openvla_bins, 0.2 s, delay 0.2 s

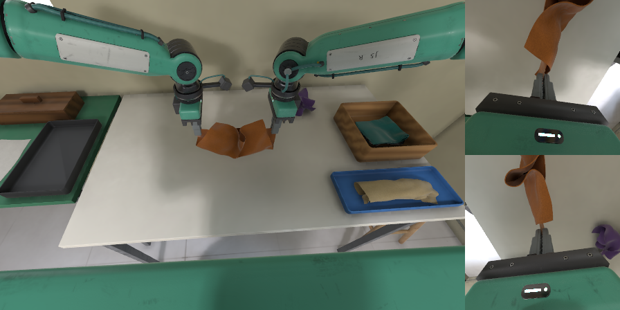R 127 -80 586, -1 60 80, -7 -80 60, 3. L -104 -75 580, 1 59 81, 5 80 -59, 3. Head -3 53. Camera 573, 0 -60 -80

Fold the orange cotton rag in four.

128 128 128 128 128 128 7 128 128 128 128 128 128 10 128 128
